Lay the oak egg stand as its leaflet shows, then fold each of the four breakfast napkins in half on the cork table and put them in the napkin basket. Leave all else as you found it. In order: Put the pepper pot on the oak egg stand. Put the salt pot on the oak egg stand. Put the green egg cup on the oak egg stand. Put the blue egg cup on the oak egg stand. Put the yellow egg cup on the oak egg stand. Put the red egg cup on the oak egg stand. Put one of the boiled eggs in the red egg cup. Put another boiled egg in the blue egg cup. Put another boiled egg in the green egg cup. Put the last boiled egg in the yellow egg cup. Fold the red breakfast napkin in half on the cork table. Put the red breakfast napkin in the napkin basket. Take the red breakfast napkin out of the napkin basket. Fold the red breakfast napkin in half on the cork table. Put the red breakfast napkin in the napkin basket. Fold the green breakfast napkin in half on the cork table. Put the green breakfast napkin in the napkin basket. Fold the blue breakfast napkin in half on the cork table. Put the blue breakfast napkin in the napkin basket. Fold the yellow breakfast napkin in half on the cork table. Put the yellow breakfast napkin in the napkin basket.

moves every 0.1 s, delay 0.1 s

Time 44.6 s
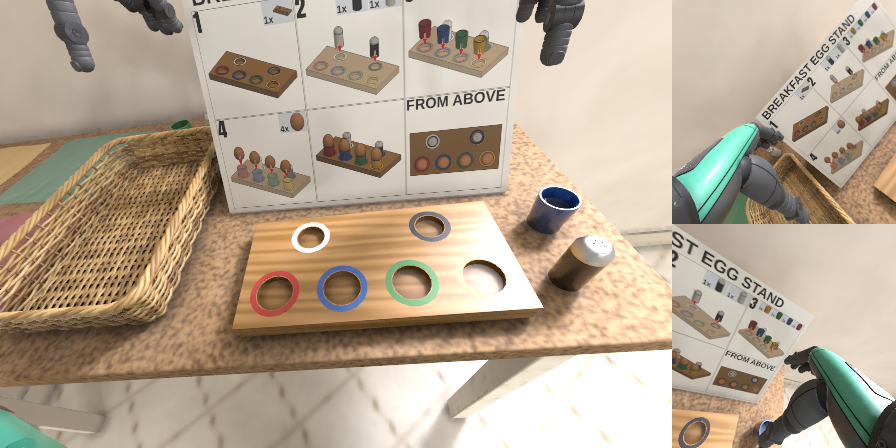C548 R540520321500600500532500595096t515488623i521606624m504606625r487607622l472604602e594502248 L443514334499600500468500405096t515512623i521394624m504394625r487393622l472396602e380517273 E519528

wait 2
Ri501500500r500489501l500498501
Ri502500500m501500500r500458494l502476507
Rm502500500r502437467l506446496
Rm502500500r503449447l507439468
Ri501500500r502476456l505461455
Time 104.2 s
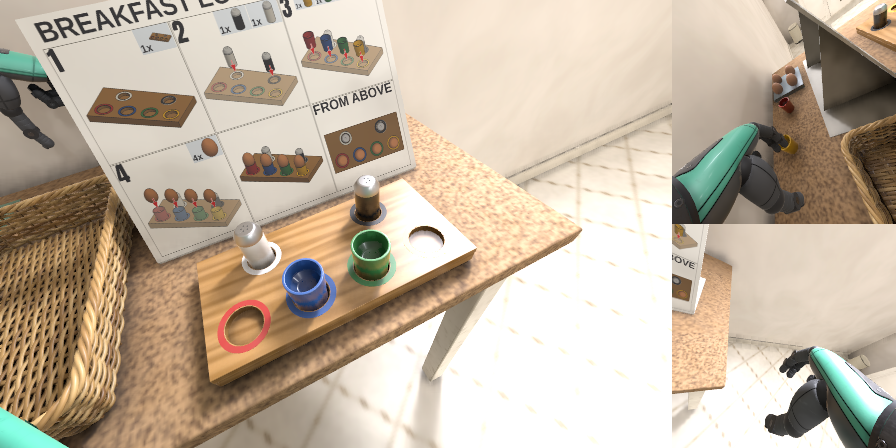C548 R583528299500600500519500598063t515508625i524585626m507585625r490540566l479539560e617518210 L385545358500600500422500438068t515495625i524412626m507411625r490460566l478461559e375527268 E519528

L519514530500503500500
L521514527501502501500
L521513522
L519511516
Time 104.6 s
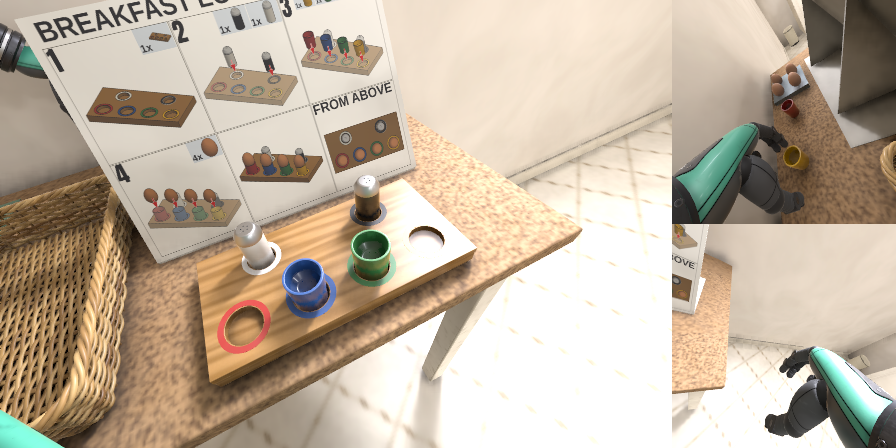C548 R583528299500600500519500598063t515508625i524585626m507585625r490540566l479539560e617518210 L394551370500600500419499442068t515495625i524412626m507411625r490460566l478461559e382525279 E519528

L515508511
L510506508
L506503504
hold
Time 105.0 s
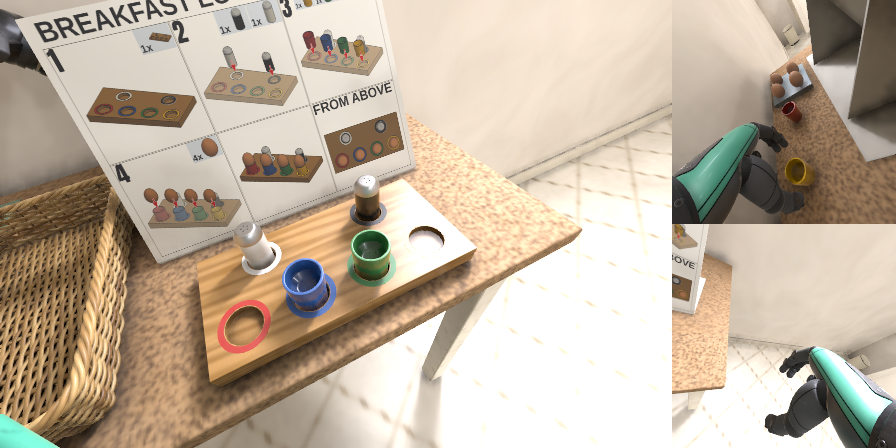C548 R583528299500600500519500598063t515508625i524585626m507585625r490540566l479539560e617518210 L400554375500600500419500441068t515495625i524412626m507411625r490460566l478461559e385525283 E519528

hold
hold
hold
L499501500
L499504501
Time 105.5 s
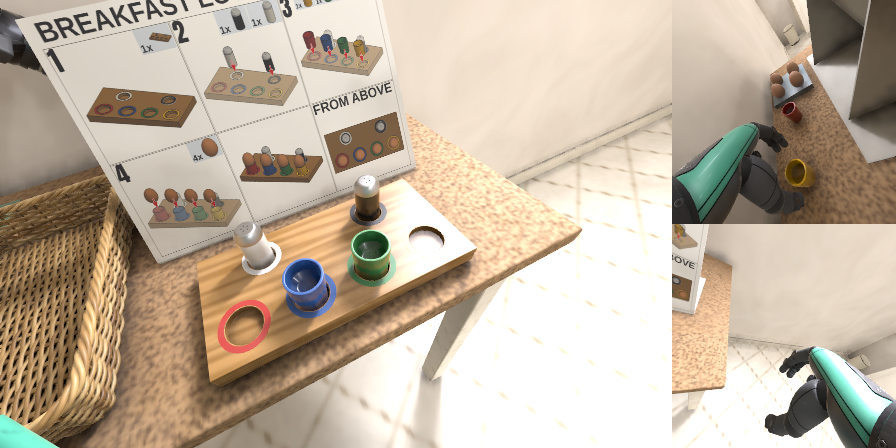C548 R583528299500600500519500598063t515508625i524585626m507585625r490540566l479539560e617518210 L400554375500600500419500441068t515495625i524412626m507411625r490460566l478461559e385526283 E519528

L500507501
L500508501
L499510501
L499512501
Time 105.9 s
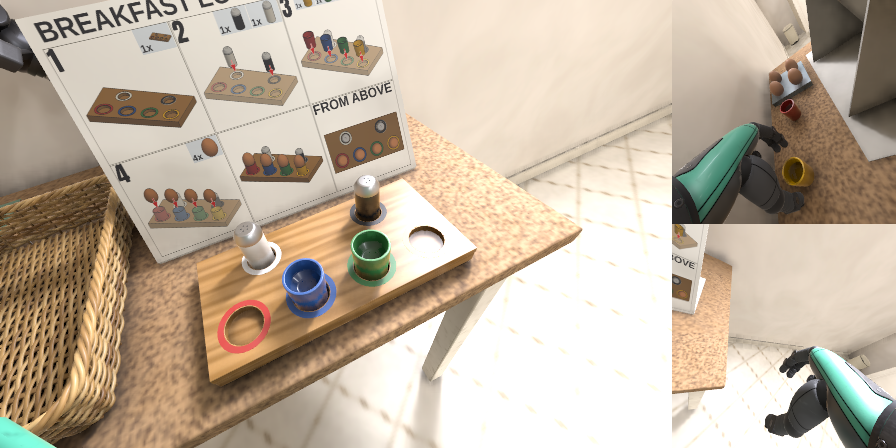C548 R583528299500600500519500598063t515508625i524585626m507585625r490540566l479539560e617518210 L400558376500600500419500441068t515495625i524412626m507411625r490460566l478461559e385526283 E519528

L500511500e498499498
L500509500
L500506500
L500505499
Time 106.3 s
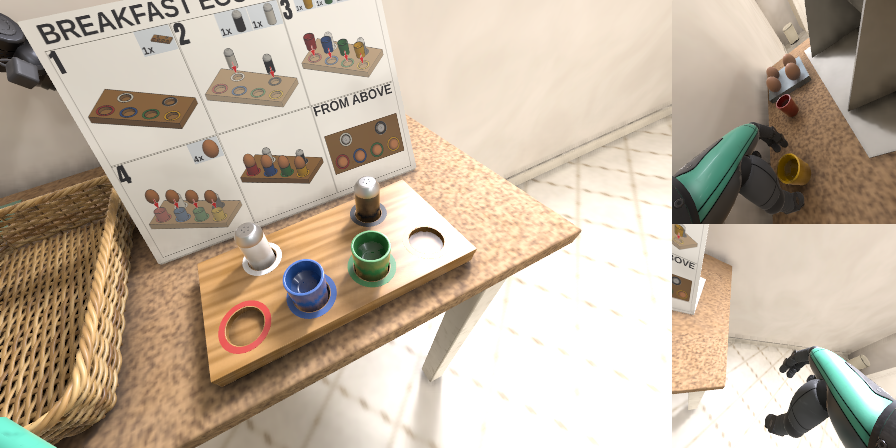C547 R583528300500600500519500598063t515508625i524585626m507585625r490540566l479539560e617518210 L400563376500600500419500441068t515495625i524412626m507411625r490460566l478461559e385527283 E519528

L500502500
hold
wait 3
Lt500498500i500501500m500503500
Lt500495500i500503500m500505500
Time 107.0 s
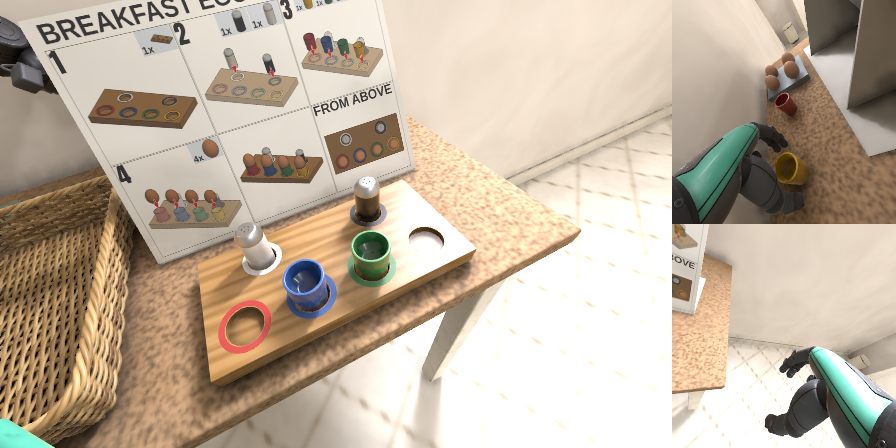C548 R583528300500600500519500598063t515508625i524585626m507585625r490540566l479539560e618518210 L400564376500600500419500441068t515495625i524412626m507412625r490460566l478461559e385527282 E519528

Lm500505500
Lt500496500i500503500m500505500
Lt500496500i500503500m500505500
Lt500496500i500503500m500505500
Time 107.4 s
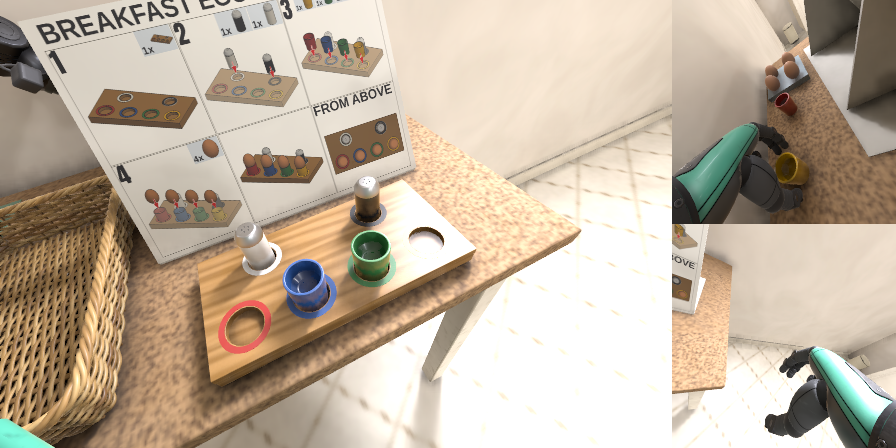C547 R583528300500600500519500598063t515508625i524585626m507585625r490540566l479539560e618518210 L400564376500600500419500441059t515490625i524415626m507418625r490460566l478461559e385527282 E519528

Lt500496500i500504500m500505500
Lt500496500i500504500m500505500
Lt499496500i500504500m500505500
Lt499496500i500505500m500505500
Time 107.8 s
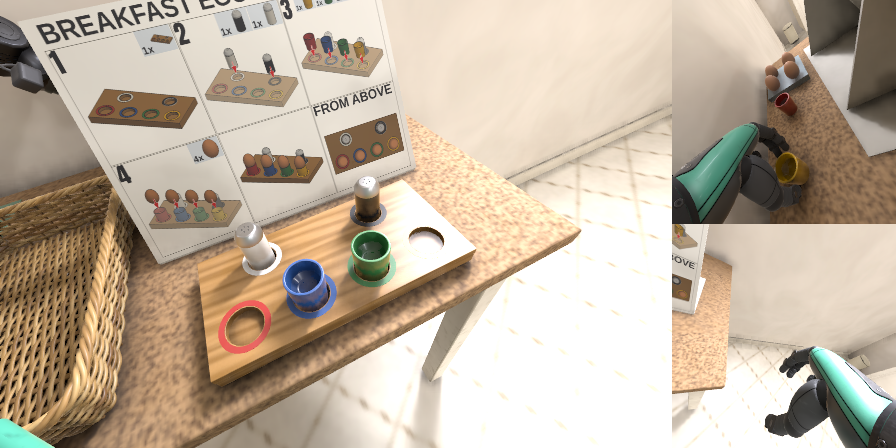C547 R583528300500600500519500598063t515508625i524585626m507585625r490540566l479539560e618518210 L400564376500600500419500441048t516485625i524420626m507424625r490460566l478461559e385527282 E519528

Lt500496500i500505500m500505500
Lt500496500i500506500m500505500
Lt500501500i500506500m500505500
Lt500501500i500507500m500500499
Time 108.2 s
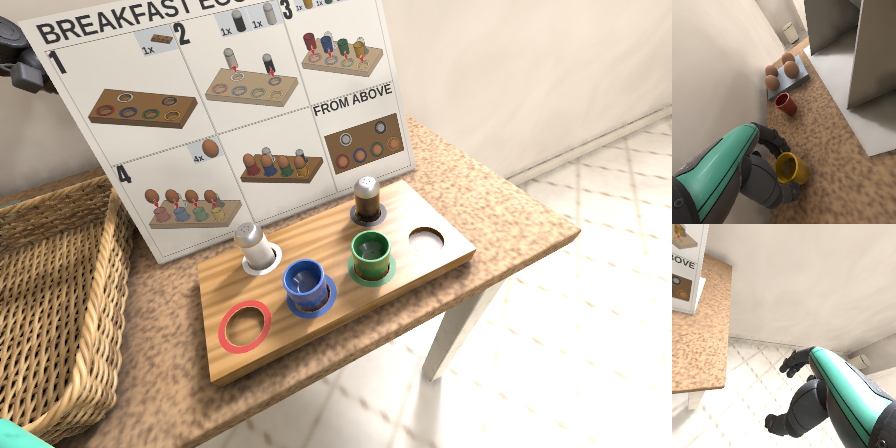C547 R583528300500600500519500598063t515508625i524585626m507585625r490540566l479539560e618518210 L400564376500600500419500441040t515482625i524426626m507429626r490460566l478461559e385527282 E519528

Li500507500
Li500504500m500499500
Lt501493499i500503499m500504500
Lt501488498i499504498m500506499r500500497l501500498
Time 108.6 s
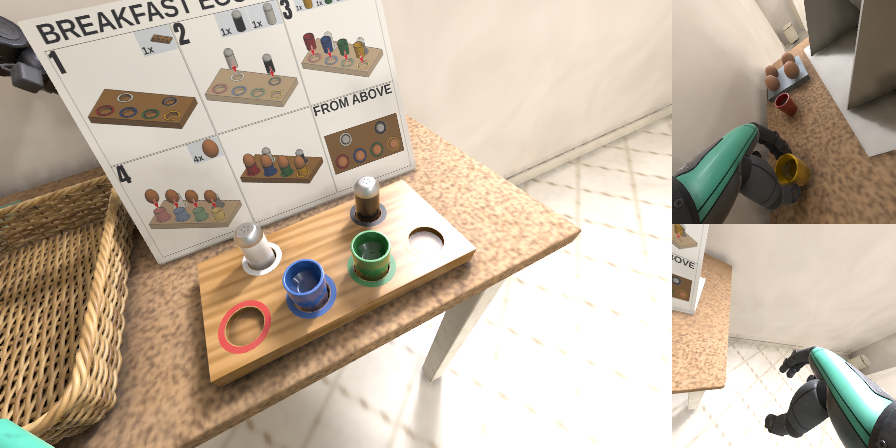C547 R583528300500600500519500598063t515508625i524585626m507585625r490540566l479539560e617518210 L400564376500600500419500441040t515485625i524431626m507429625r490460566l478461559e385527282 E519528

Lt501486498i499506498m500507498
Lt501489499i499505499m500504499r500500497l501500497
Lt500490499r500500497
Lr500500497l500500498
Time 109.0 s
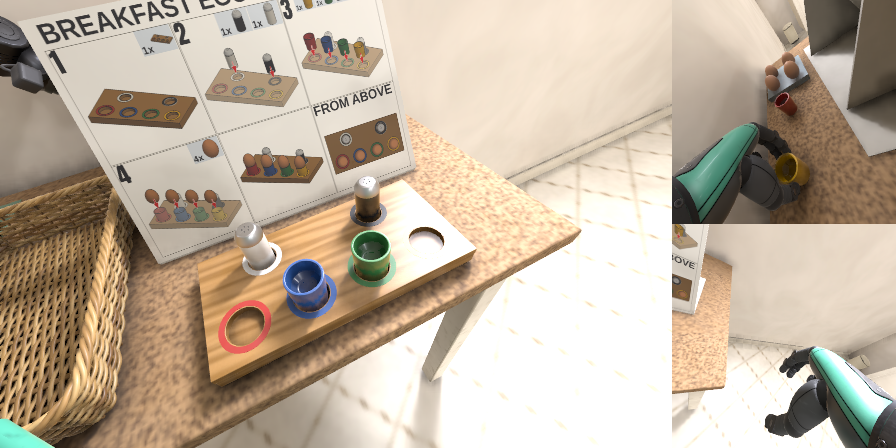C548 R583528300500600500519500598063t515508625i524585626m507585625r490540566l479539560e618518210 L400564376500600500419500441037t515483624i524430626m507431625r490460563l479460557e385527282 E519528

Lr500500497l500500498
L500498499
L499493499r500499497l500499498
L498487499
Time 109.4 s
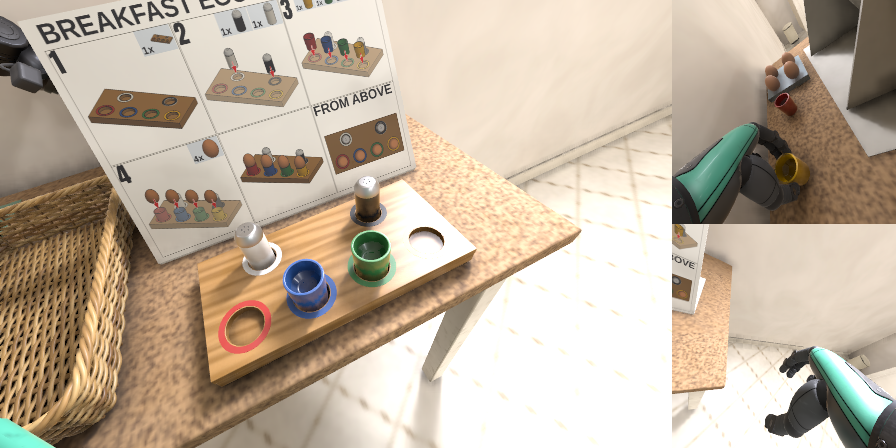C548 R583528300500600500519500598063t515508625i524585626m507585625r490540566l479539560e618518210 L400563376500600500419500441037t515482624i524430626m507431625r490460560l479460554e385527282 E519528

L496480497
L492476494t501490498m499505498r500499498l500499498
L484476489t501489498i499506498
L477479484500499500500t501487498i499507498m500506498
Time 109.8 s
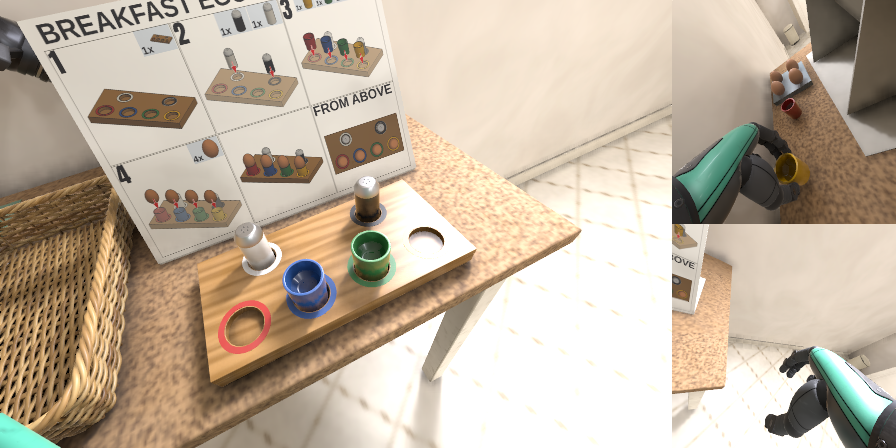C548 R583528300500600500519500598063t515508625i524585626m507585625r490540566l479539560e617518210 L397555374500600500419500441037t515482624i524430626m506431625r490459557l478459552e385526282 E519528

L474481480500498500500r499499499
L474482478500498500500
L477483475499498500500r499498499
L481483472
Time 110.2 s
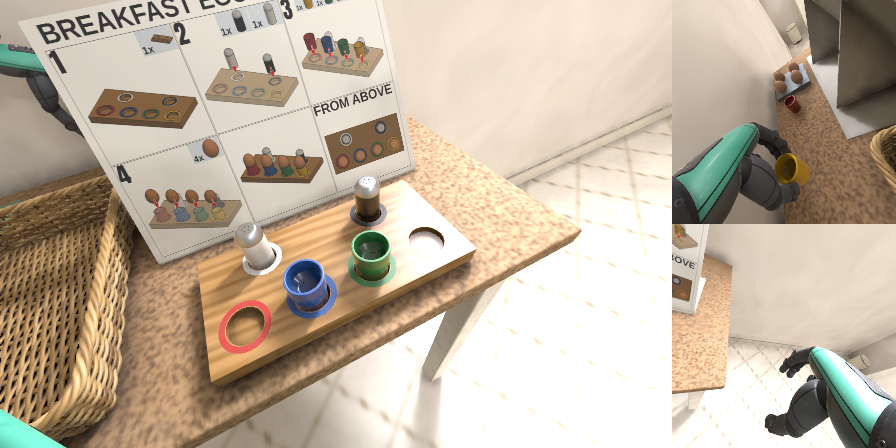C548 R583528300500600500519500598063t515508625i524585626m507585625r490540566l479539560e618518210 L386547366500600501421500439036t515482624i524431625m507431625r490458556l478459551e381525277 E519528

L486485469500499500500
L489487468500498500500
L492489470
L495491474499499499500
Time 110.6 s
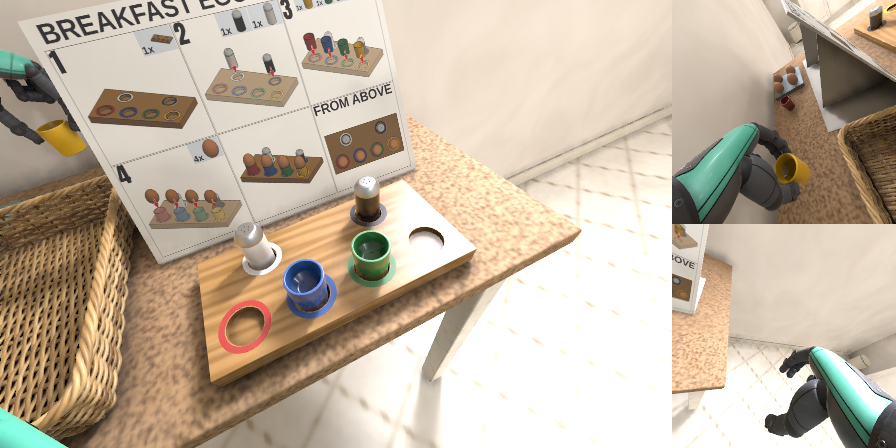C547 R583528300500600500519500598063t515508625i524585626m507585625r490540566l479539560e618518210 L380541353499600501422500437036t515482624i524431625m507431625r490457556l478458551e375527267 E519528

L496494480499499499500
L497495486
L499497493
hold
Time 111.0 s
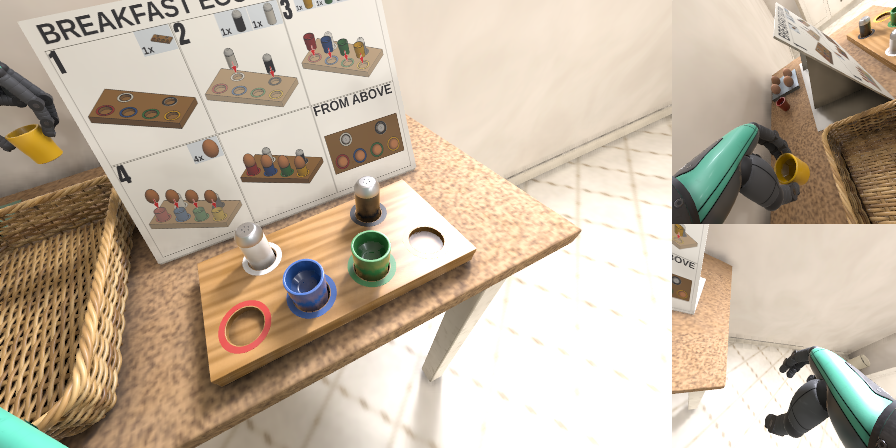C547 R583528300500600500519500598063t515508625i524585626m507585625r490540566l479539560e618518210 L378538345500600500423500436036t515482624i524431625m507431625r490457556l478458551e372529260 E519528

hold
hold
B501497504
B504488515
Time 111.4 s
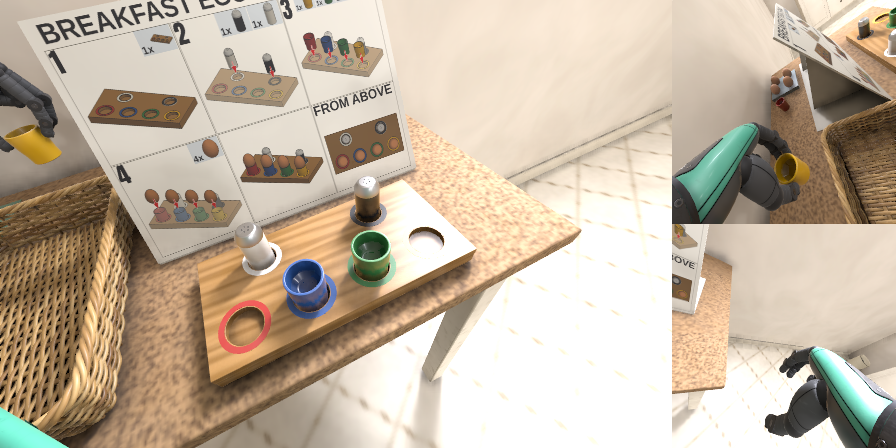C548 R583528300500600500519500598063t515508625i524585626m507585625r490540566l479539560e618518210 L378538345500600500423500436036t515482624i524431625m507431625r490457556l478458551e372529260 E519528

B508476531
B511464546
B515455557
B518449565
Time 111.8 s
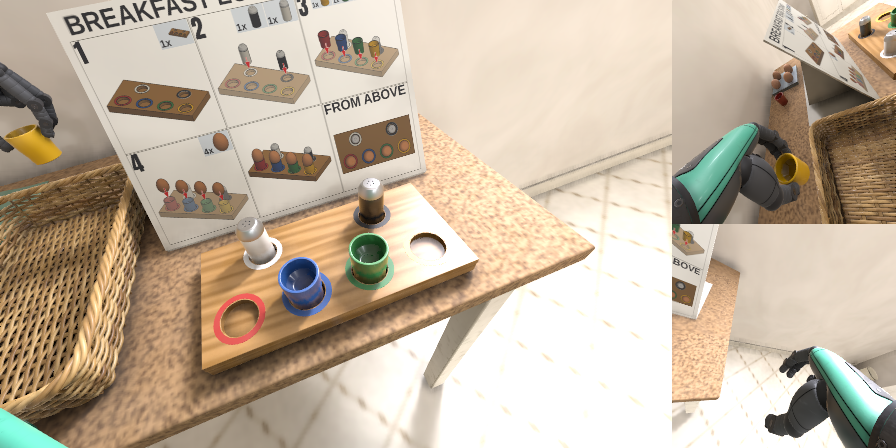C548 R583528300500600500519500598063t515508625i524585626m507585625r490540566l479539560e616518208 L378539345500600500423500436036t515482624i524431625m507431625r490457556l478458551e371529263 E519528

B519447568
B518449567
B516453561
B513461551
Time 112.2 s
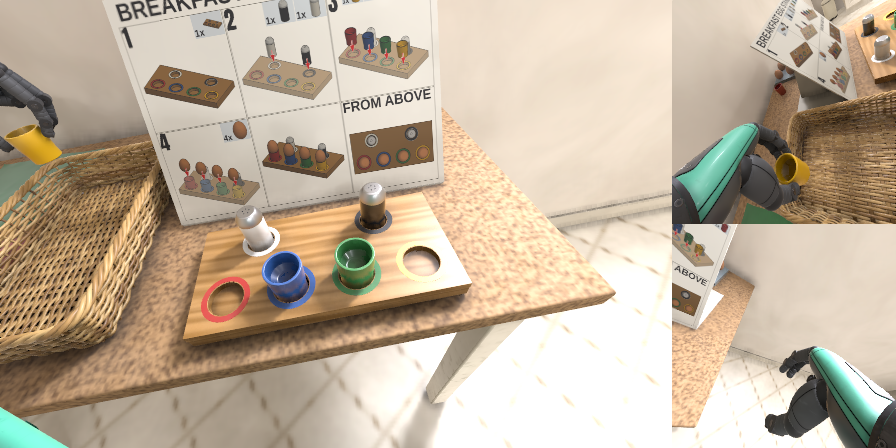C547 R583528300500600500519500598063t515508625i524585626m507585625r490540566l479539560e617518210 L378538345500600500423500436036t515482624i524431625m507431625r490457556l478458551e372529260 E519528

B509471537
L498500500 B505484520
Lt502486498
hold
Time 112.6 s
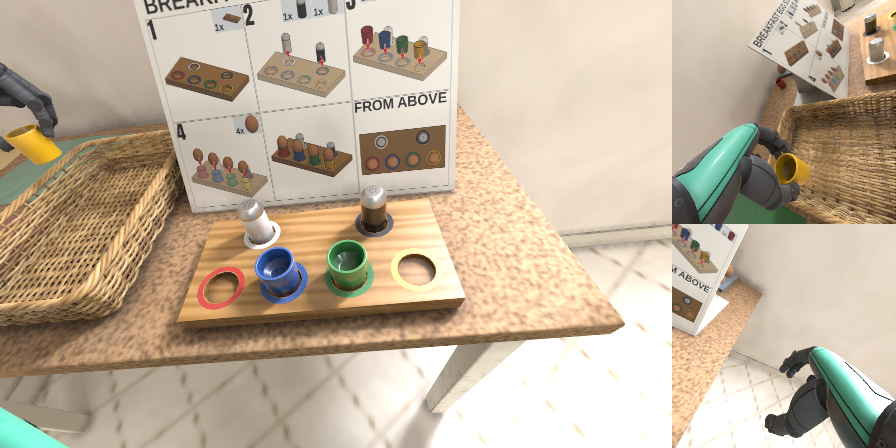C547 R583528300500600500519500598063t515508625i524585626m507585625r490540566l479539560e617518210 L378538345500600500423500436036t515482624i524431625m507431625r490457556l478458551e371529260 E519528

hold
hold
hold
hold
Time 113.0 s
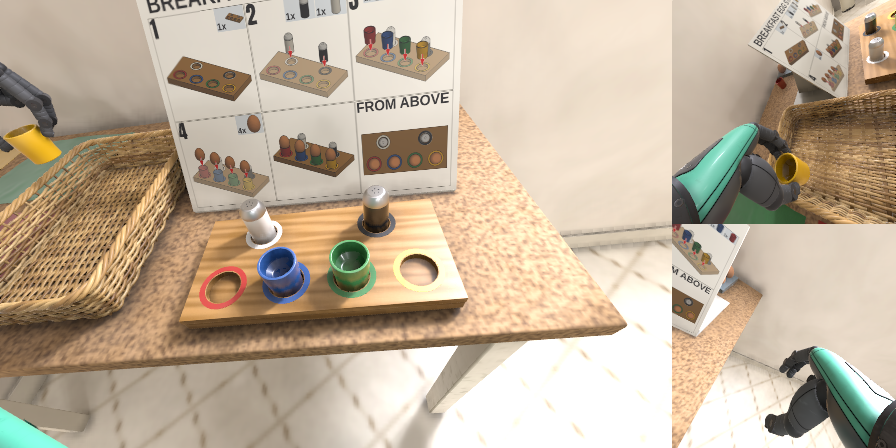C547 R583528300500600500519500598063t515508625i524585626m507585625r490540566l479539560e617518210 L378538345500600500423500436036t515482624i524431625m507431625r490457556l478458551e372529260 E519528

hold
L506500495500501500500
L513499489
L519499483500502500500
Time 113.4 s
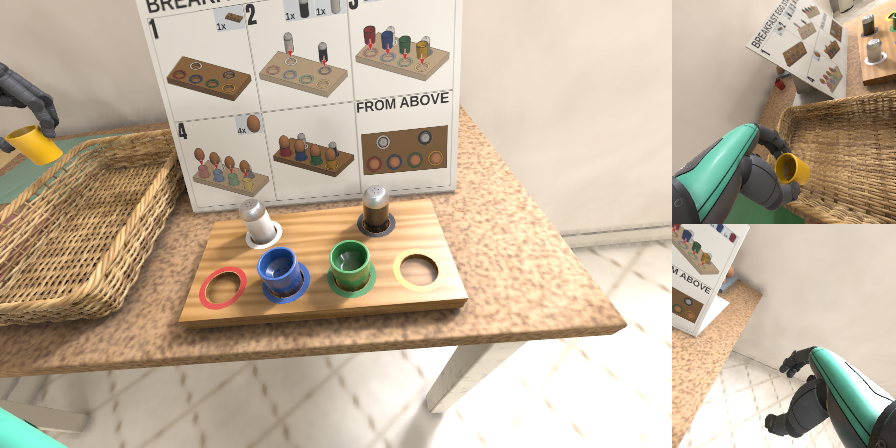C548 R583528300500600500519500598063t515508625i524585626m507585625r490540566l479539560e618518210 L380538343500600500422500437036t515482624i524431625m507431625r490457556l478458551e372529259 E519528

L525499479500503500500
L530500475500503499500
L533500473500504499500
L535499471500504499500
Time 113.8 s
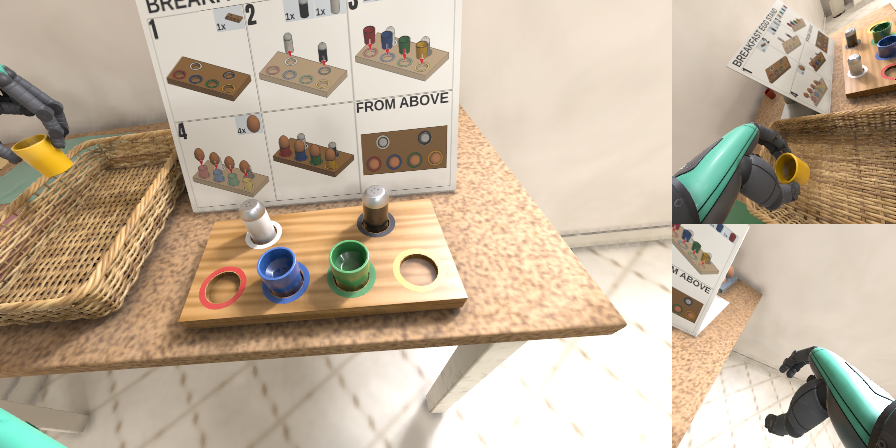C548 R583528300500600500519500598063t515508625i524585626m507585625r490540566l479539560e618518210 L391539334500600500420500440036t515482624i524431625m507431625r490457556l478458551e369531251 E519528

L536499471499504499500e497509483
L537499472499504500500
L538499473500504500500
L539501474499505499500
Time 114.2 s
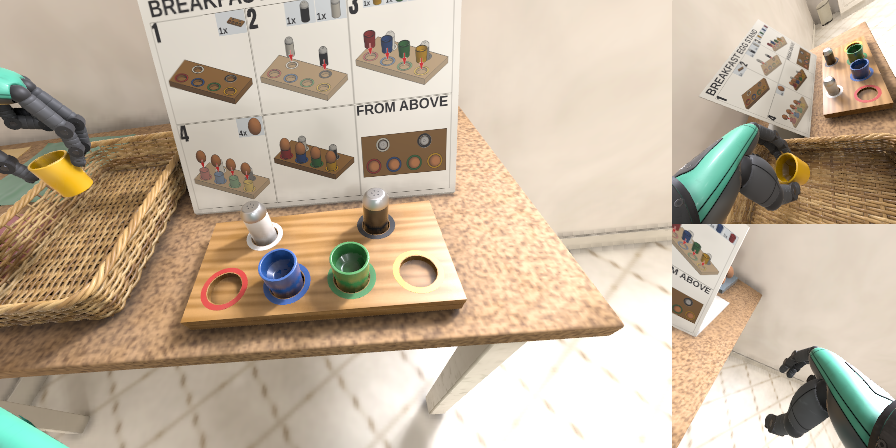C547 R583529300500600500519500598063t515508625i524585626m507585625r490540566l479539560e618518210 L407539322499600500416499445036t515482624i524431625m507431625r490457556l478458551e368535244 E519528

L539500476499507499500
L540500478500509499500
L541500480500511499500
L542500481500512499500e501500511
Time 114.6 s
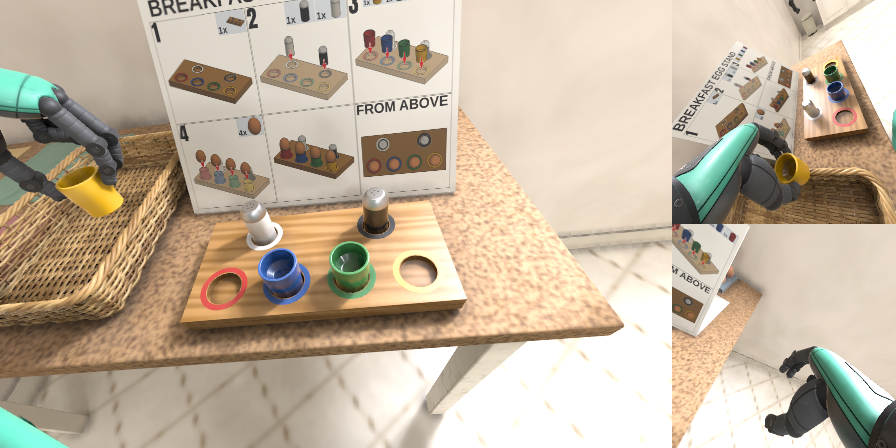C547 R583529300500600500519500598063t515508625i524585626m507585625r490540566l479539560e618518210 L424540311500600500411500455036t515482624i524431625m507431625r490457556l478458551e368536240 E519528

L543500483500512499500
L543501484499511499500
L543500483499511500500t500487498
L543500483500511500500
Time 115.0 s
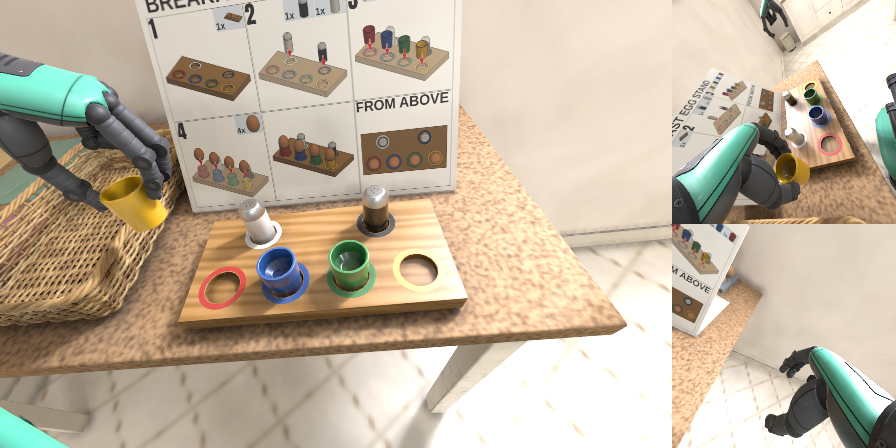C548 R583528299500600500519500598063t515508625i524585626m507585625r490540566l479539560e617518210 L442540303500600500404500471036t515482624i524431625m507431625r490457556l478458551e368534245 E519528

L544500485500511499500
L544501487500511499500
L544501489500511499500
L545501492500510499500
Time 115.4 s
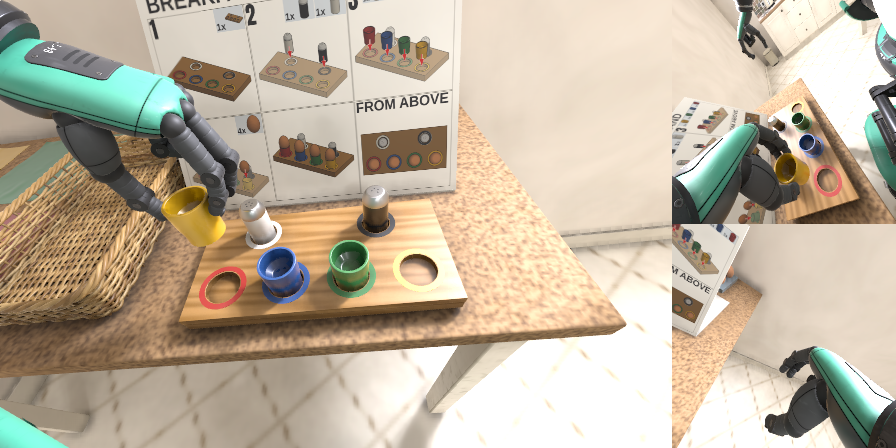C547 R583528300500600500519500598063t515508625i524585626m507585625r490540566l479539560e617518210 L461540297499600500401499487036t515482624i524431625m507431625r490457556l478458551e371529257 E519528

L546501494500509499500
L546502496500509499500
L546502498500509499500e526485540
L546501499500509499500e530484538
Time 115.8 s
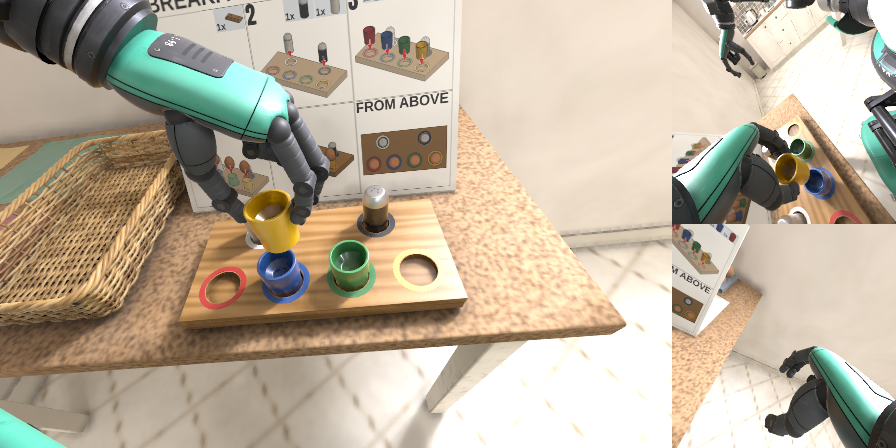C547 R583528300500600500519500598063t515508625i524585626m507585625r490540566l479539560e617518210 L480541294500600499400500502036t515482624i524431625m507431625r490457556l478458551e379524275 E519528

L546501499501509499500e535485536
L546502499501509500500e537488534
L545502499501509499500e539489530
L541506499500509499500e536494525
